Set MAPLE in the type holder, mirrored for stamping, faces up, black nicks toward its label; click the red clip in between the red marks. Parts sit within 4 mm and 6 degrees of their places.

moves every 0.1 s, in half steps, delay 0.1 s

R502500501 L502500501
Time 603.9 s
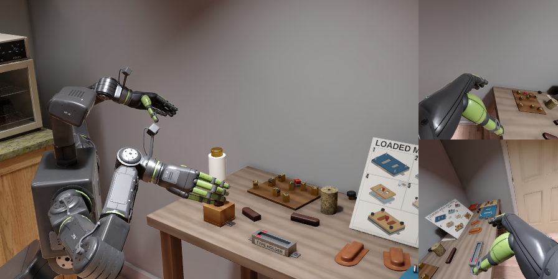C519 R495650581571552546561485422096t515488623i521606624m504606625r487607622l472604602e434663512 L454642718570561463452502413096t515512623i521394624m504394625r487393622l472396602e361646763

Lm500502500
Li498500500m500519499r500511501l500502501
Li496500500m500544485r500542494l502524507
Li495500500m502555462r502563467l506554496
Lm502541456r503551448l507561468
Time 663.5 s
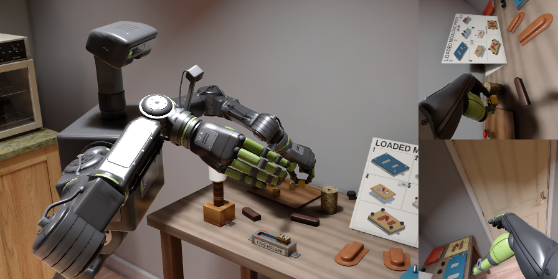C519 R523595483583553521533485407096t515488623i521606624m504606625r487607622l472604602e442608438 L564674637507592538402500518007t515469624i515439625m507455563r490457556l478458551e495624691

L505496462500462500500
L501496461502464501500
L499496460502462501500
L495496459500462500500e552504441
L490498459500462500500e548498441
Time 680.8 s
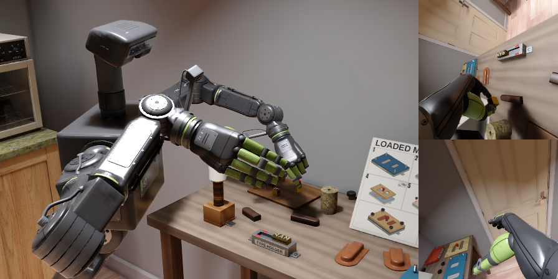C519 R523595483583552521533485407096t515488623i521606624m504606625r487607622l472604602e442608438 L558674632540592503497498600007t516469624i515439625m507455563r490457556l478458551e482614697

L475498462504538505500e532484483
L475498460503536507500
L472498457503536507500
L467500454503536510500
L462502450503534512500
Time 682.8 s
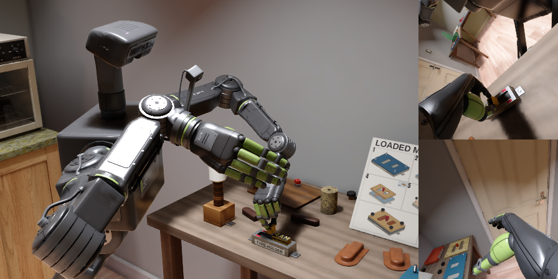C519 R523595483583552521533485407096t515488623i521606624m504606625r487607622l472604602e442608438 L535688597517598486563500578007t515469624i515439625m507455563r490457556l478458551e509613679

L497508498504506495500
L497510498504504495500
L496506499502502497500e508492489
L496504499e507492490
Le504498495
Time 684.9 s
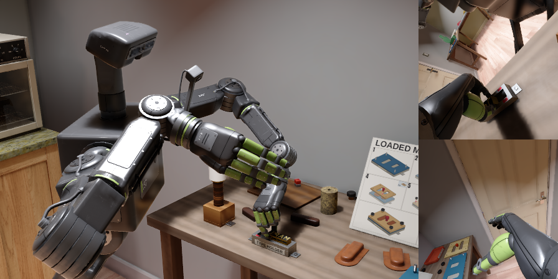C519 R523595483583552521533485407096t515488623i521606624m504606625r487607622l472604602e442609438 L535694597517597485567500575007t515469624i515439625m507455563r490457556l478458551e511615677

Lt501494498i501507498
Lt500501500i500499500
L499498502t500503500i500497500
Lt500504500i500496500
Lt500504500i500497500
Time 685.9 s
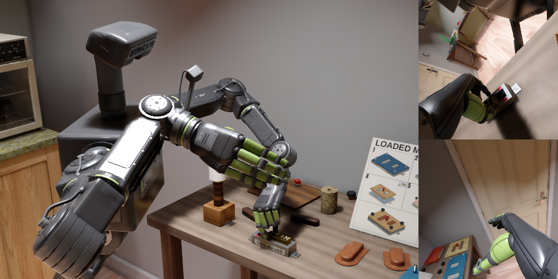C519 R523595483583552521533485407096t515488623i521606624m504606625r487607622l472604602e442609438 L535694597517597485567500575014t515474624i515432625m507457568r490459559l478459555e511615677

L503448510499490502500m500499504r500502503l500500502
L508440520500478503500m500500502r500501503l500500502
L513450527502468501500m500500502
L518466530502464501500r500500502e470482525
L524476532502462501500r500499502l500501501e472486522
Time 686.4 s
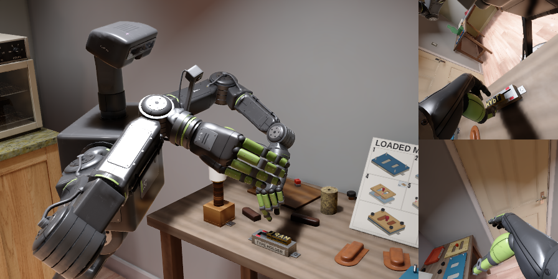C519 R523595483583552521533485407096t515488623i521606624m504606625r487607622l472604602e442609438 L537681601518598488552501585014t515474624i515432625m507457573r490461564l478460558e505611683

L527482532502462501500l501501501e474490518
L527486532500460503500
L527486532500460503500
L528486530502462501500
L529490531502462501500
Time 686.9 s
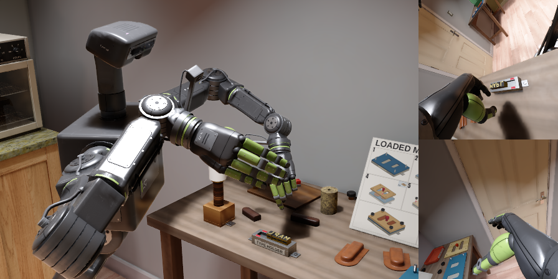C519 R523595483583552521533485407096t515488623i521606624m504606625r487607622l472604602e442609438 L545677609519598496518501598015t515474624i515432625m507457574r491460566l479461560e498609688

L528490533502462501500e481508513
L528492533500462503500e479510515
L527492534500462503500e482500512
L527492534500462500500
L525494533500462500500
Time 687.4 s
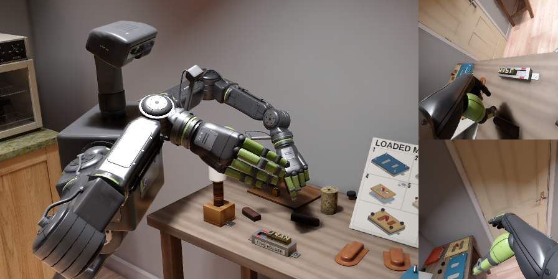C519 R523595483583552521533485407096t515488623i521606624m504606625r487607622l472604602e442608438 L554675619517599503479501598015t515474624i515432625m507457574r491460566l479461560e492609692

L524494532499462502500e487508508
L524494532500460503500e491508506
L521496532500460503500
L519496531500462500500
L517496535500462500500
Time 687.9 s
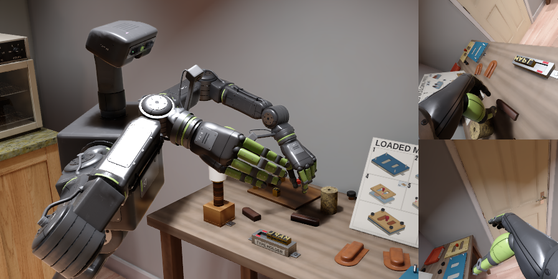C519 R523595483583552521533485407096t515488623i521606624m504606625r487607622l472604602e442608438 L560674627513599507448500586015t515474624i515432625m507457574r491460566l479461560e489611694

L515494533499460502500
L514496532499460502500
L509496531500462500500
L507496532500462500500
L505496531497462500500
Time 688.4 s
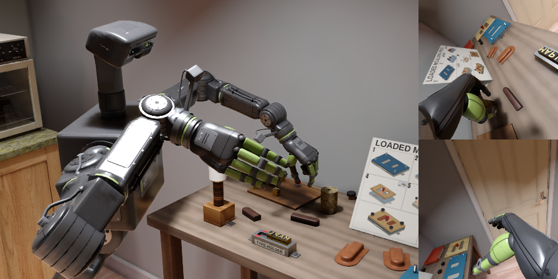C519 R523595483583552521533485407096t515488623i521606624m504606625r487607622l472604602e442608438 L564674636508599510421500562015t515474624i515432625m507457574r491460566l479461560e487611695

L504498532497462500500
L499498532497462500500
L497498532499460502500
L494498533500460500500
L492496531498462499500
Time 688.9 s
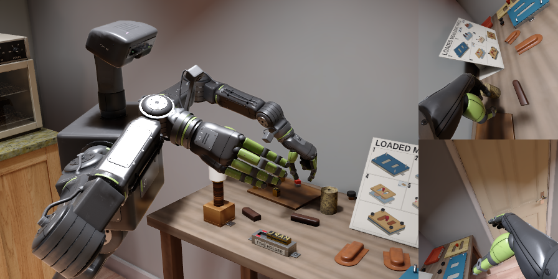C519 R523595483583552521533485407096t515488623i521606624m504606625r487607622l472604602e442608438 L565674645503599510405500530015t515474624i515432625m507457574r491460566l479461560e484613697

L488498531497462500500
L486498529497462500500
L485498531498460499500
L482496532498460499500
L479498529500462500500
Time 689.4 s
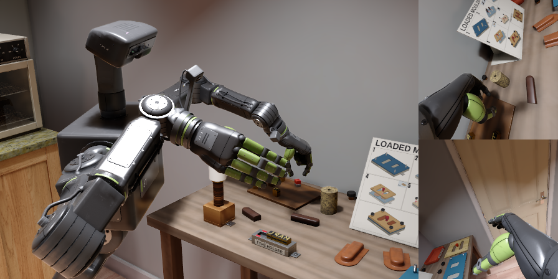C519 R523595483583552521533485407096t515488623i521606624m504606625r487607622l472604602e442608438 L562674653500600508400500494015t515474624i515432625m507457574r491460566l479461560e481614698

L476498530500462500500
L475498528498462499500
L473500530498462499500
L471500531497462500500
L469500529498462499500
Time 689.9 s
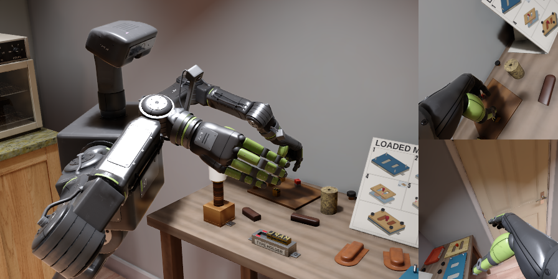C519 R523595483583552521533485407096t515488623i521606624m504606625r487607622l472604602e442608438 L555674662497600505411500455015t515474624i515432625m507457574r491460566l479461560e477616699

L467500528498462499500
L466500530498462499500
L466502530498462499500
L465502529498462499500
L465502529498462499500
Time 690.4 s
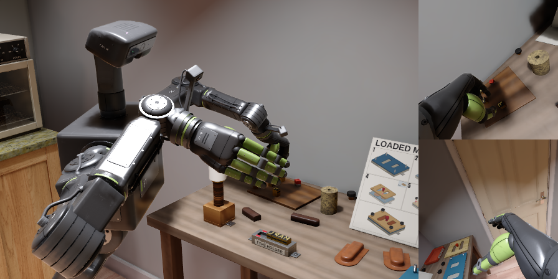C519 R523595483583552521533485407096t515488623i521606624m504606625r487607622l472604602e442608438 L547675669497600503429500429015t515474624i515432625m507457574r491460566l479461560e474617700

L465504529500462500500
L465504529501462498500
L463504527500462497500
L465506529500462497500
L466508527498462499500
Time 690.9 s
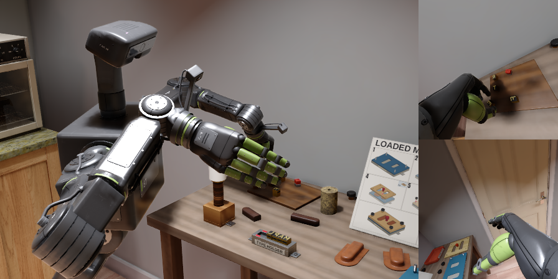C519 R523595483583552521533485407096t515488623i521606624m504606625r487607622l472604602e442608438 L537677678498600501462500407015t515474624i515432625m507457574r491460566l479461560e469618702

L468510527498462499500
L473514527501464498500
L476520530501468498500
L480524528501474498500
L488528521500480500500
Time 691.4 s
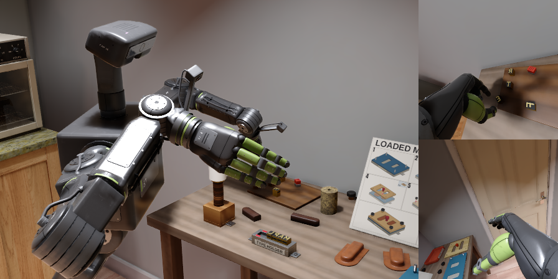C519 R523595483583552521533485407096t515488623i521606624m504606625r487607622l472604602e442608438 L531681685500600500491500400015t515474624i515432625m507457574r491460566l479461560e467619702

L493530513500488500500
L498520506
hold
hold
hold
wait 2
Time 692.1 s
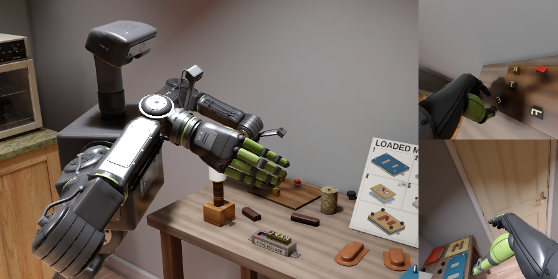C519 R523595483583552521533485407096t515488623i521606624m504606625r487607622l472604602e442608438 L530687688500600500499500400015t515474624i515432625m507457574r491460566l479461560e468619702

L500498497
L501498496
hold
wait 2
L503506507
L506514512
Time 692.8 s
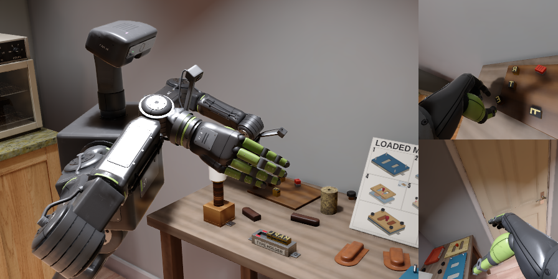C519 R523595483583552521533485407096t515488623i521606624m504606625r487607622l472604602e442608438 L530687688500600500499500400015t515474624i515432625m507457574r491460566l479461560e468619702

L507524510
L507530507501502498500
L502528504
L499524502
L498520499
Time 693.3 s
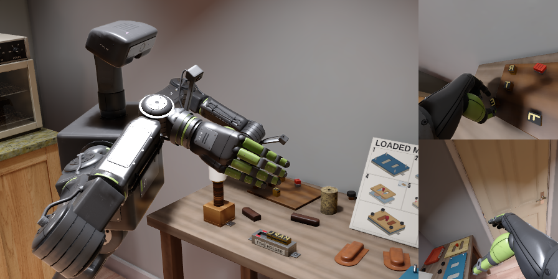C519 R523595483583552521533485407096t515488623i521606624m504606625r487607622l472604602e442608438 L532694690500600500498500400015t515474624i515432625m507457574r491460566l479461560e470619701

L498514499
hold
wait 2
Lt500496500i500505500
hold
Lt500496500i500505500
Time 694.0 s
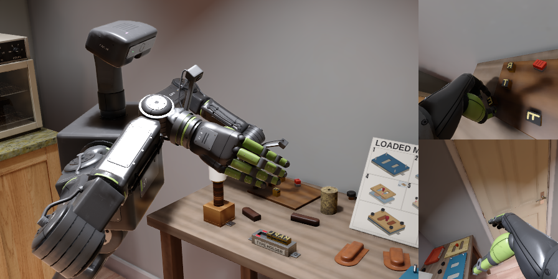C519 R523595483583552521533485407096t515488623i521606624m504606625r487607622l472604602e442608438 L532697690500600500498500400014t515473624i515433626m507457574r491460566l479461560e471619701

Lt500496500i500505500
Lt500501500i500501500
Lt500494499i501507498r500500499l500500499
Lt501487496i502514495m500500497r500500497l500500497
Lt502481494i503518493
Lm500500497r500500497l501500497
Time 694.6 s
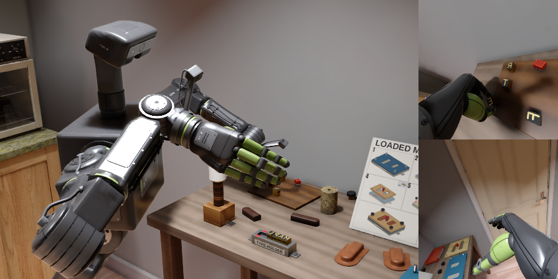C519 R523595483583552521533485407096t515488623i521606624m504606625r487607622l472604602e442608438 L532697690500600500498500400007t515470624i516439625m507457573r491460565l479461558e471619701

Lt502482494i503518494m500500497r500500497l501499498
Lm500500497l501499498
Lm500500497r499500497l500500498
Lm500500497l500500498
L500490500m500500497r500500497l500500498
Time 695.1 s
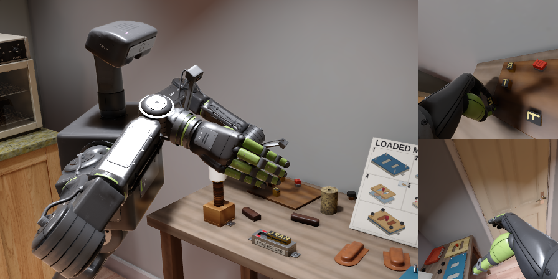C519 R523595483583552521533485407096t515488623i521606624m504606625r487607622l472604602e442608438 L532697690500600500498500400006t515469624i515439625m507456568r490460560l479460554e471619701

L500474500
L501450496m500500497r500499498l500499498
L501428488500502500500
L517424470500506500500
L536436447500512500500m499499499r500499499l500499499
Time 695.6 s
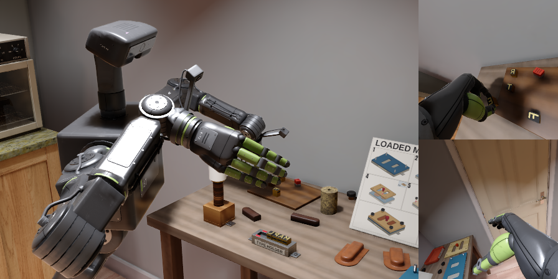C519 R523595484583552521533485407096t515488623i521606624m504606625r487607622l472604602e442608438 L532685688500600500497500400006t515469624i515439625m507456564r490459557l479459552e469619702

L553452430499516502500
R501500498 L562466421499518502500
L564478418500518500500r499498499e585478465
L563484412500520500500e585476460
L553488410500520500500e578478457
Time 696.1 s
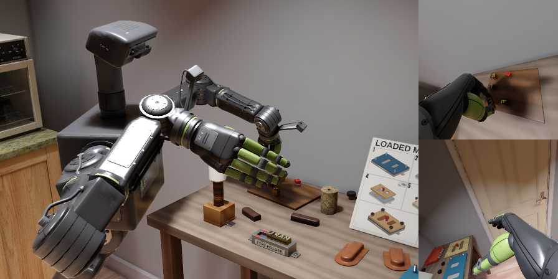C519 R523595483583553521533485407096t515488623i521606624m504606625r487607622l472604602e442608438 L548675669500600500481500402007t515469624i515439625m506455563r490458556l478458551e486615696

L542492404500520500500
L527494401498522499500
L511496397497522500500
L489498399500522500500
L469500399500522500500
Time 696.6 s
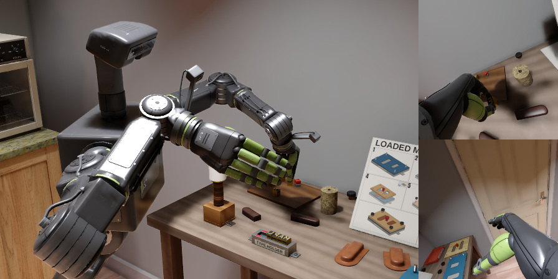C519 R523595483583553521533485407096t515488623i521606624m504606625r487607622l472604602e442609438 L556674642499600500462500407007t515469624i515439625m506455563r490457556l478458551e505611683

L456500404497522500500e539496459
L444502410497520500500e538482454
L437506413498520499500e541476443
L433510415500518500500e544476436
L437514420499518502500e543480427
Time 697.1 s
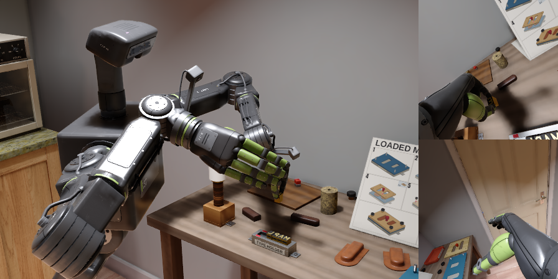C519 R523596483583553521533485407096t515488623i521606624m504606625r487607622l472604602e442608438 L542675618500600501445501417007t515469624i515439625m506455563r490457556l478458551e517608670

L445522426499516502500e541496423
L458532438499512502500
L474540454499508502500
L490540476
L496536492
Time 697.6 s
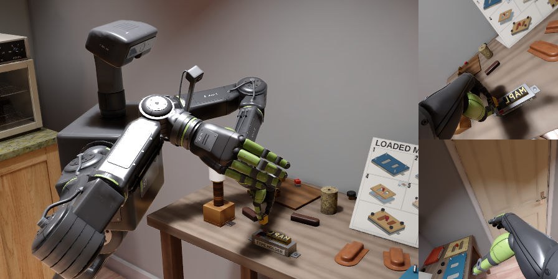C519 R523596483583552521533486407096t515488623i521606624m504606625r487607622l472604602e442608438 L531683601499600501436500423007t515469624i515439625m506455563r490457556l478458551e527609651

L497524500
hold
hold
hold
hold
hold
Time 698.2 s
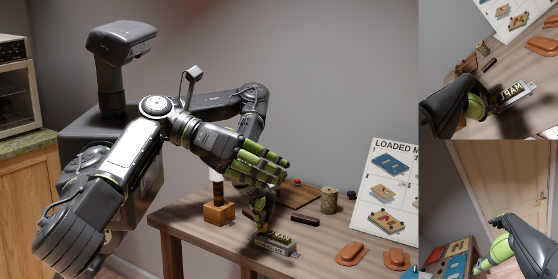C519 R523595483583552521533485407096t515488623i521606624m504606625r487607622l472604602e442608438 L531688601499600501436500423007t515469624i515439625m506455563r490457556l478458551e528613649

L498498506
hold
L499498504
hold
hold
hold
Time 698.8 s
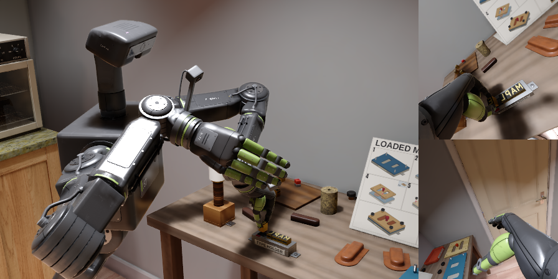C519 R523596483583552521533485407096t515488623i521606624m504606625r487607622l472604602e442608438 L531688601499600501436500423007t515469624i515439625m506455563r490457556l478458551e527613649

L502500501500502500500
L506504499
L506506499497502500500
L504508498
L503508500
L502508501499502502500
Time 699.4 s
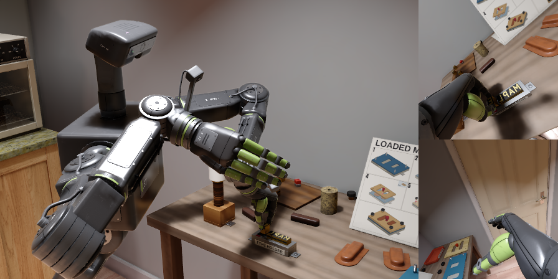C519 R523596483583552521533485407096t515488623i521606624m504606625r487607622l472604602e442608438 L532689600499600500435499424007t515469624i515439625m506455563r490457556l478458551e527614649

L500506503496502502500
L500504503
L500504503
L500502503501500498500
L497502500505500496500
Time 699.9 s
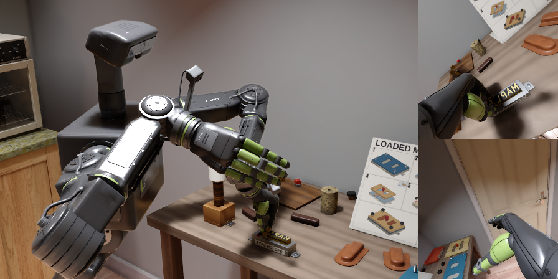C519 R523595483583552521533485407096t515488623i521606624m504606625r487607622l472604602e442608438 L533692600498600498434497425007t515469624i515439625m506455563r490457556l478458551e527615650

L497504498506500495500
L498506496506500495500
L498508499
L498508499501500498500e504498488
L499504502e501498491
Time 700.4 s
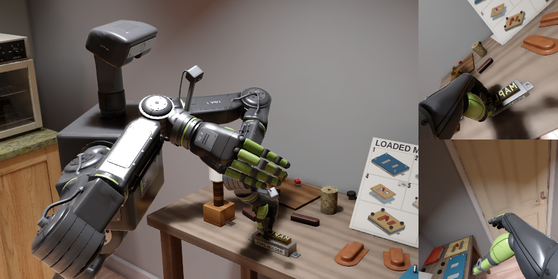C519 R523596483583552521533486407096t515488623i521606624m504606625r487607622l472604602e442608438 L533693600501600503434503425007t515469624i515439626m506455563r490457556l478458551e528617646

L499500502
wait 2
Lt500488497i502513496
Lt500496499i501504499
Lt500501500i500499500
Lt500503500i499497500
Lt500505500i499495500
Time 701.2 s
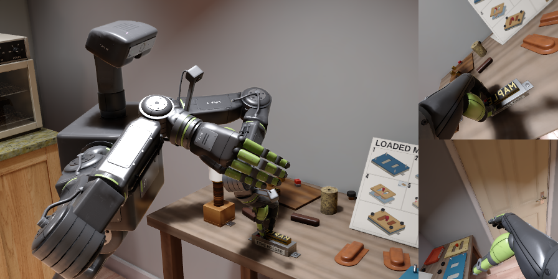C519 R523596483583552521533485407096t515488623i521606624m504606625r487607622l472604602e442608438 L533694600501600503434503425009t515471624i515437626m506455563r490457556l478458551e529616645

hold
Lt500501500i500496500m500500502r500501502l500501501
Lm500500504r501503503l501503503
L499494502t500499500m500501504r500502506l500501504
L499480502t500501500m500501507r500501504l500501503
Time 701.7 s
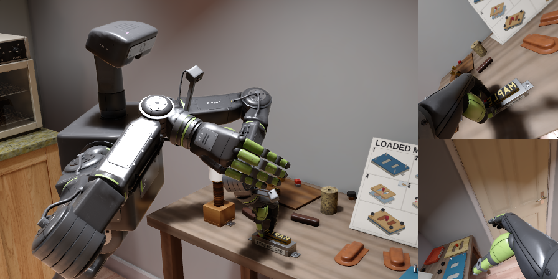C519 R523596483583552521533485407096t515488623i521606624m504606625r487607622l472604602e442608438 L533694600501600503434503425015t515474624i515432626m506456566r490460559l478460553e529616645

L501460506500498500500t500501500m500500504l500499504
L508440516500490497500m500499504r500500502l501501504
L518432530498482496500m500500502r500500502l501501504
L528442543496474495500m500500502r500500502e480464545
L537458551497468490500m500500502r500500502e480474545
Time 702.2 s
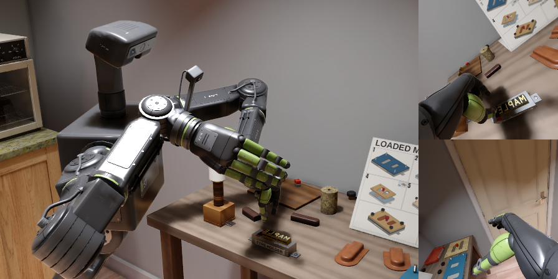C519 R523596483583552521533485407096t515488623i521606624m504606625r487607622l472604602e442608438 L537680605504600501444503417016t515474624i515431626m506456572r490460563l479461559e526608653

L541472556495466486500m500500502r500500502e478486544
L545480557496468485500m500500502r500500502
L545484560497468483500
L546488563497468480500
L546490570497466480500
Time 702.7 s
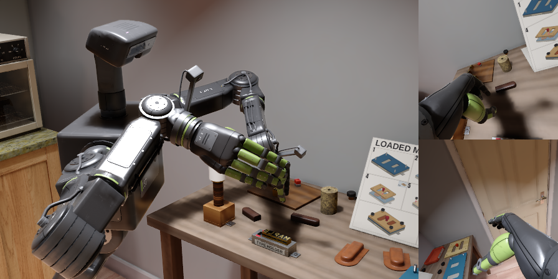C519 R523596483583552521533485407096t515488623i521606624m504606625r487607622l472604602e442608438 L549675618516599500470505405016t515474624i515431626m506456574r490460566l479461559e521606662

L547494576499466484500
L546496587499466487500e474500536
L544498596499468492500e471500536
L536498600499470494500e468506541
L528498604498472499500e467506538
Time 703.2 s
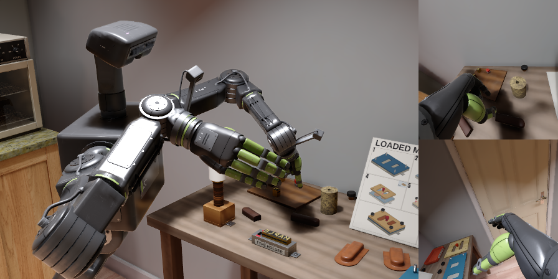C519 R523596483582553521533485407096t515488623i521606624m504606625r487607622l472604602e442608438 L562674641526596505501505400016t515474624i515431626m506456574r490460566l479461559e514607673

L520498606498476503500e467502535
L512500607496478509500e465502534
L505504610495482514500
L502510607494486515500
L501518602494488515500
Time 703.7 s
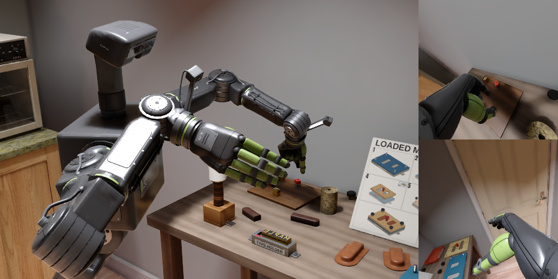C519 R523595483583552521533485407096t515488623i521606624m504606625r487607622l472604602e442608438 L566676672516599505522501402016t515474624i515431626m506456574r490460566l479461559e503610684

L502524593495492511500
L504532572498496506500
L503538554
L502536528500500500500
L501528513e506502495
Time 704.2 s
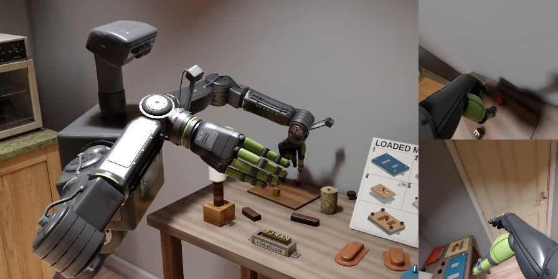C519 R523595484583552521533485407096t515488623i521606624m504606625r487607622l472604602e442608438 L568684690510599503526500403016t515474624i515431626m506456574r490460566l479461559e501613686

L500514503e506496495
L500502497e505498496
L497498498e500502500
hold
L499500502
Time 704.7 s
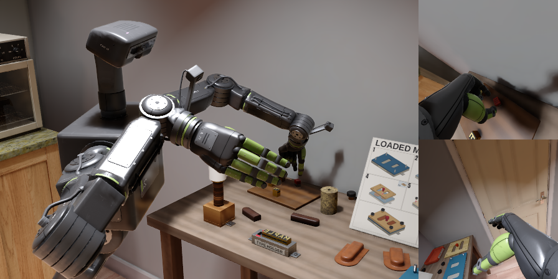C519 R523596483582553521533485407096t515488623i521606624m504606625r487607622l472604602e442608438 L568687690510599503526500403016t515474624i515431626m506456574r490460566l479461559e502613686

L503510507
L502520511
L501528508
L499530504
L497524500
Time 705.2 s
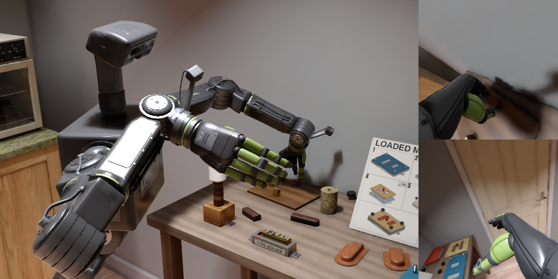C519 R523595483583553521533485407096t515488623i521606624m504606625r487607622l472604602e442608438 L569693692510599503526500403016t515474624i515431626m506456574r490460566l479461559e503616685

L496516499
L498508499
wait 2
Lt500499500i500503499
Lt500496500i500506499
Li500506500
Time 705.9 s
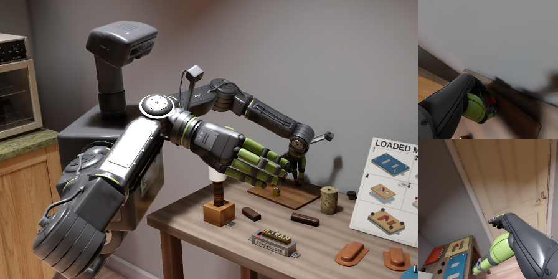C519 R523595483583552521533485407096t515488623i521606624m504606625r487607622l472604602e442608438 L569696692510599503526500403015t515474624i515432626m506456574r490460566l479461559e504617684

Lt500496500
Lt500496500i500504500
Lt500501500i500502500
Lt500494499i501508498m500500499r500500499
Lt501487496i502514495m500500497r500500497l500500498
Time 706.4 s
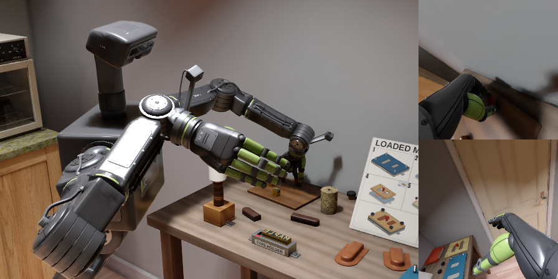C519 R523595483583552521533485407096t515488623i521606624m504606625r487607622l472604602e442608438 L569696692510599503526500403009t515471624i515437626m506456574r490460566l479461559e504617684

Lt502481494i503518493l501500497
Li503516494m500500497r500500497
Lt502481494i503517494m500500497r500500497l501499497
Lm500500497
Lm500500497r500500497l500500498
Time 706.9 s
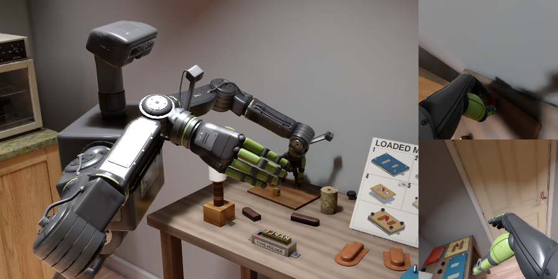C519 R523595483583552521533485407096t515488623i521606624m504606625r487607622l472604602e442608438 L569696692510599503526500403007t515469624i516439625m506456570r490460561l479461555e504617684

Lm500500497r500499497l500500498
hold
Lm500500497r500499498l500499498
L497496498
Lm500500497r500499498l500499498
hold
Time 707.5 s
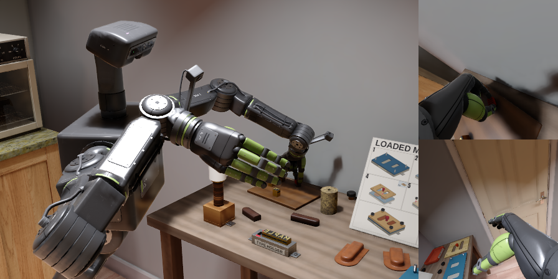C519 R523595483583552521533485407096t515488623i521606624m504606625r487607622l472604602e442608438 L569696692510599503526500403007t515469624i516439625m507456565r490459557l479460552e504617684

hold
L498478499m500499499r499499499l500499500
L497456498
L497434488501504498500
L494420474500508500500e486470509
